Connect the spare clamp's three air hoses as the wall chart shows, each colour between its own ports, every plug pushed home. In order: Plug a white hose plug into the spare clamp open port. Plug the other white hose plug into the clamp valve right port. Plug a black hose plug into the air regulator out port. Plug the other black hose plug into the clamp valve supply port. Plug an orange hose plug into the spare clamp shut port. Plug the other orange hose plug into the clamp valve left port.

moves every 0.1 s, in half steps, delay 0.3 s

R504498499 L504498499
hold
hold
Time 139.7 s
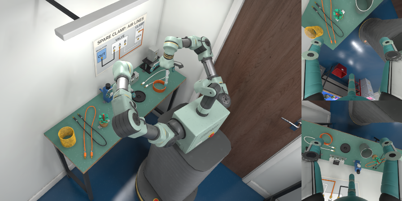C551 R557745507500600500420500440142t500418647i571541647m429541647e614708542 L496738442500600500580500561142t500582647i571459647m429459647e506681372

hold
L503496500
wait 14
L503498497
L500498494501496499500
L496500490503490497500
L492500483504482496500
L488502475506474495500
L484504468509466492500
L481510461512458489500
L479516457513450485500
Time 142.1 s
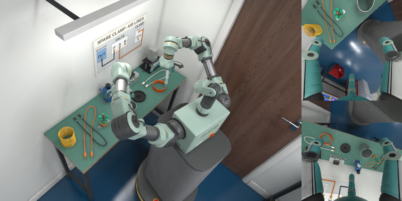C551 R558745507500600500420500440142t500418647i571541647m429541647e614708542 L495739440502600502575497566142t500582647i571459647m429459647e505682370

L478522455512444481500e486554440
L479530454512440475500e484562438
R503498500 L481536455511436471500e480574440
L483546461512434465500e474588439
L489554470509434459500e468598448
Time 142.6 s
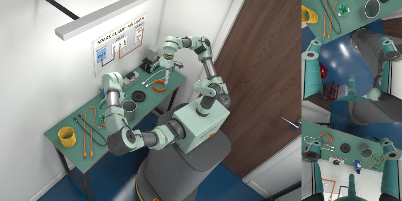C551 R557745507500600500420500440142t500418647i571541647m429541647e614708542 L490742432510599513548484586142t500582647i571459647m429459647e503691358

L494562478508436455500e465610453
L502566490504438451500e459616470
L508570503500442449500e456624481
L513570518495448447500e452620501
L518570532490456450500e447620519
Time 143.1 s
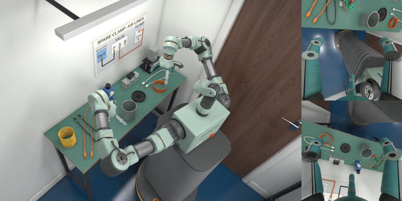C551 R557745507500600500420500440142t500418647i571541647m429541647e614708542 L487753425527592530497470595142t500582647i571459647m429459647e498710345

L521566543487464453500e445616534
L524562554485472460500e441610548
L524554562482478468500
L524546568480484475500e444584575
Re497498500 L525540572478488482500e448566588
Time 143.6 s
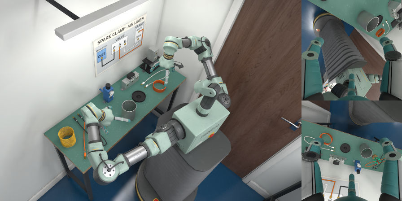C551 R557745507500600500420500440142t500418647i571541647m429541647e614708542 L490768431547579539455484588142t500582647i571459647m429459647e489736344

L526532576478492490500e449550595
L528526578476494497500e453532600
L529518579474494504500e455514611
L528512578473494509500e461498611
L528506575474494513500e467484612
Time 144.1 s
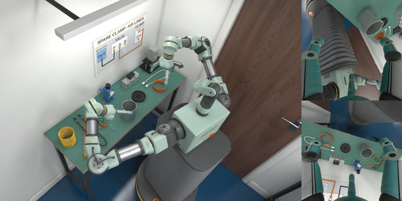C551 R557745507500600500420500440142t500418647i571541647m429541647e614708542 L495778446556576532445505584142t500582647i571459647m429459647e478752359

L525500572475494517500e472470609
Re497502500 L524496565475494523500e481458604
L520492560476492527500e487446599
L516488553477490529500e494438595
L512484549480488532500e499436582
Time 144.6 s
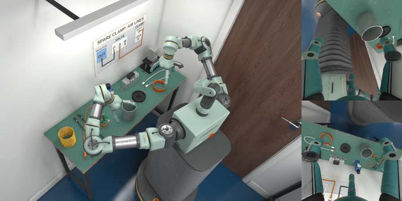C551 R557745507500600500420500440142t500418647i571541647m429541647e614708542 L499780460550584520441516580142t500582647i571459647m429459647e470752381

L508482541483488532500e505436577
L504480537486488532500e510436570
L501480531487488531500e513436561
L499478525490486531500e516438553
L498478521492488529500e516442545
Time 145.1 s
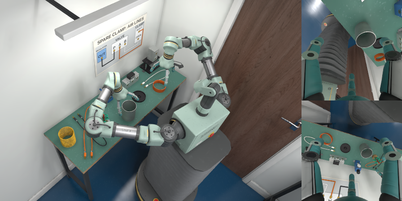C551 R557745507500600500420500440142t500418647i571541647m429541647e614708542 L501779472529596507432515572142t500582647i571459647m429459647e468740400

L496480517493488525500e517450539
L497482514495490521500e516456532
L497484511496492517500
L498486507497494514500
L498490504498496510500
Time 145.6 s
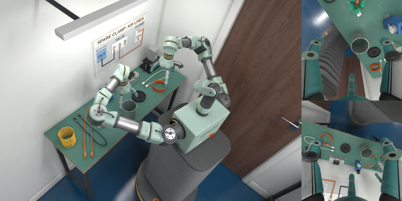C551 R557745507500600500420500440142t500418647i571541647m429541647e614708542 L499775477508600502423505564142t500582647i571459647m429459647e471727410

L501494501
hold
hold
hold
hold
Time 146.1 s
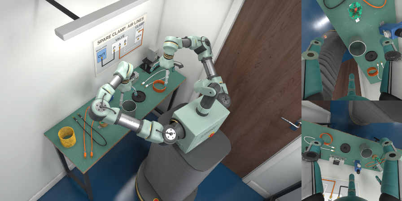C551 R557745507500600500420500440142t500418647i571541647m429541647e614708542 L498773479501600500421501561142t500582647i571459647m429459647e473722413

L506494500
L507494499
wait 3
R504500502t500501500i499500500m501500500 Lt500499500i499500500m501500500
R505508509500498500500t500505500i496498500m504498500 L504500502t500491500i492505500m508505500
R506522519500496500500 L506506503t500488500i490506500m510506500
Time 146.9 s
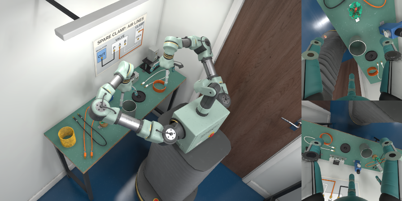C551 R557745507500600500420500440142t500418647i571541647m429541647e614708542 L499773479500600500421500561142t500582647i571459647m429459647e473721414

R511544536500492500500t500504500i496498500m504498500 L510514508t500493500i497502500m503502500
R514566554500488500500t500503500i497498500m503498500 L514520512t500496501i494503502m506503502
R518586570500484500500t500503500i497498500m503498500 L518526516t500502500i498501500m502501500
R519598580501482501500t500499500i499499500m501499500 L519530518t500500499
R522604583501482501500t500506501i491494502m509494502 L519534518t500498499i499500499m501500499
R522606586501482501500t500502501i497498501m503498501 L519534518t500493501i493504501m507504501
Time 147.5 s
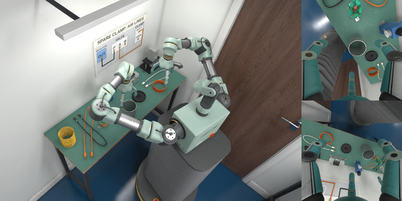C551 R558750511500600500422500437136t500424647i566538647m434538647e617713545 L499774479500600500421500561129t500571647i563464647m437464647e473723415

R522606586500480500500t500509502i488493502m512493502 L519534518t500498500i500500499m500500499
R522608586500480500500t500498499i504503498m496503498 L519534518t500494501i492505501m508505501
R520608584500480500500 L519534518t500502499i503498499m497498499
R520608584501482501500 L519534518501500501500
R519606586501482501500 L519534518
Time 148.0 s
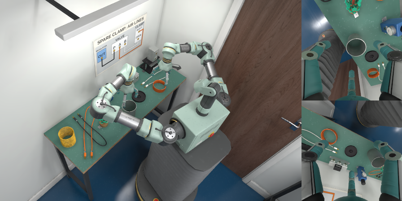C551 R562773530500600500432500427119t500430648i558533649m442533649e627727553 L503782484500600500421500561116t500567647i557467648m443467648e473727420

R520606584501482501500 L518534516
R522606586503482500500 L518534516i501500500m499500500
R520606584503482500500 L518532516
R518598579503482500500 L516530515
R517588569500484500500 L515526513
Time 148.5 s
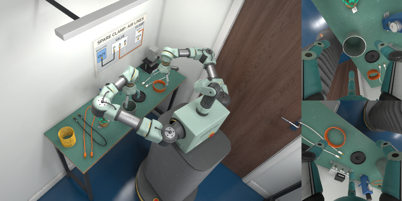C551 R565796548500600499443499418129t500427647i563536646m437536646e635741557 L506790488500600500421500561121t500569646i559466647m441465647e473731426

R513566553500488500500 L511520509
R510544537501492501500 L508514506
R506522519
hold
hold
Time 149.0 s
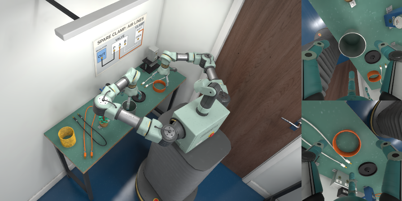C551 R568817565500600499453499412130t500427647i563537646m437537646e638751558 L509797491500600500421500561122t500569646i560466647m440466647e474735431

L501498499
hold
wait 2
R500496497
R502494496 L500498497
L499498496
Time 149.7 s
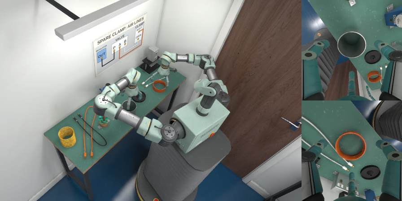C551 R569820567500600500455500411130t500427647i563537646m437537646e639753558 L510798492500600500421500561122t500569646i560466647m440466647e474736431

hold
R500496497
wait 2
R500510500 L501510499
R500524500500498500500 L501526501
R500544503 L501550501
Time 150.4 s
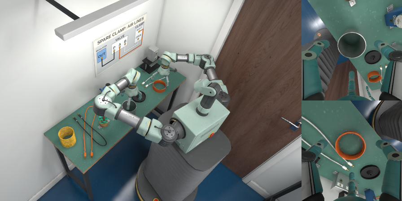C551 R569820567500600500455500411130t500427647i563537646m437537646e639753558 L509798492500600500421500561122t500569646i560466647m440466647e474736431

R498560504 L500566503
R500570503 L500578500
R500568500 L500576500
R501554499 L501562499500498500500
R501538499501500499500 L501544499
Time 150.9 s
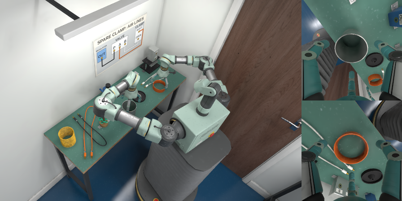C551 R569828568500600500456500410130t500427647i563537646m437537646e638757558 L509807492500600500421500561122t500569646i560466647m440466647e473740432

R501520499 L503524497
hold
L502502496
hold
hold
